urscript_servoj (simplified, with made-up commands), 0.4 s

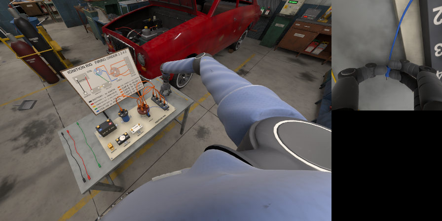R joints 77 29 -115 46 -58 14 25, 945 -417 826, 1 5 -100, 2 100 5, 2, tips 0 -11 156, 15 11 156, -15 16 161. Torso joints 914. Base. Camera 125 -38 1722, 55 -26 -79, -43 -90 0
servoj([1.3452, 0.5091, -1.9995, 0.8086, -1.0043, 0.2494, 0.4290])
rq_move(252)
set_thumb([0.000, -0.011, 0.156])
set_index([0.015, 0.011, 0.156])
set_middle([-0.015, 0.016, 0.161])
set_torso([0.914])
set_base([0.000, 0.000, 0.0000])

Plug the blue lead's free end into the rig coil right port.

servoj([1.3379, 0.5036, -2.0040, 0.7925, -1.0043, 0.2539, 0.4254])
rq_move(240)
set_thumb([0.000, -0.015, 0.156])
set_index([0.015, 0.015, 0.156])
set_middle([-0.015, 0.018, 0.161])
set_base([0.000, 0.000, -0.0003])
